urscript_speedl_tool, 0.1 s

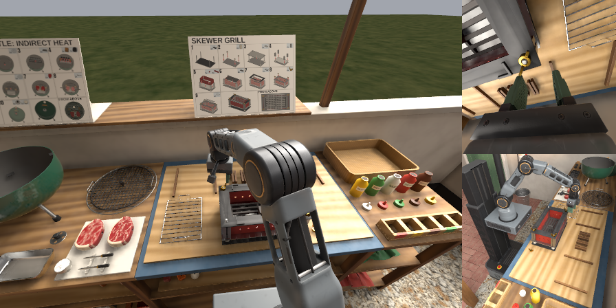R -42 546 513, -1 100 -1, -100 -1 5, 46. Base. Camera 718, 0 63 77, 100 0 0

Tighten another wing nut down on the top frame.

speedl(in_tool([0.000, 0.000, 0.000, 0.00, 0.00, 0.00]), a=5)
rq_move(131)
set_base([0.000, 0.000, 0.00])
